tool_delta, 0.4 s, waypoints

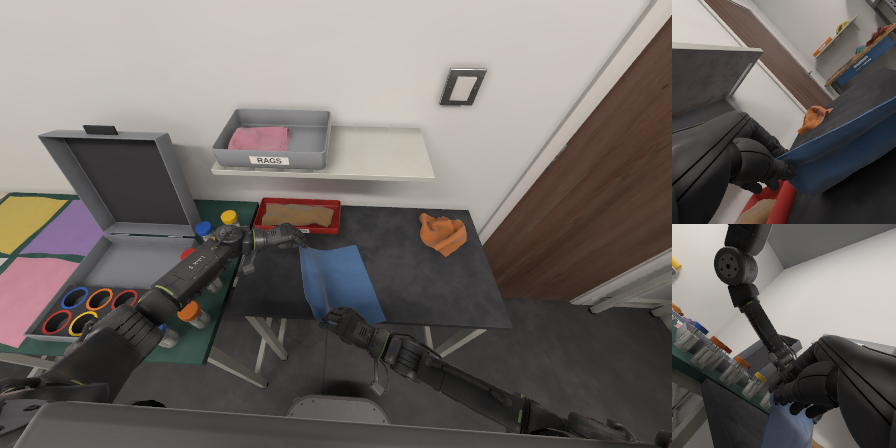R -26 617 186, -73 57 37, -51 -82 26, 0, tips 12 40 104, 18 44 106, 2 42 107, -11 38 102, -23 40 92. L -101 617 414, 56 81 19, -77 59 -24, 0, tips 11 -39 105, 17 -46 106, 3 -43 107, -10 -38 103, -23 -40 91. Base. Camera 709, 0 78 63, 100 0 0

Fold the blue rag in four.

R496499497500500500500t503512496i498490496m501493496l500500500 L500496503498501500500t504476489i499517493m501508496r500500500l500500500 B500500500
